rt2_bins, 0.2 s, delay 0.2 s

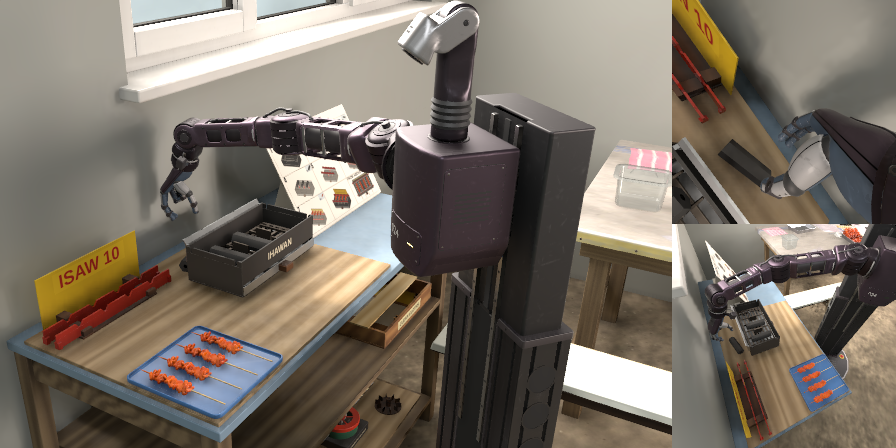R 415 -625 141, -30 20 -93, 77 -53 -36, 49, tips 12 8 105, 20 70 105, 6 70 106, -9 33 56, -18 34 49. Base. Camera 614 998 844, -31 -85 -41, -94 34 2

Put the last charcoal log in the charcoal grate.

0 125 131 104 128 128 128 98 128 128 128 128 128 128 128 128 128 128 128 128 128 128 128 128 128 128
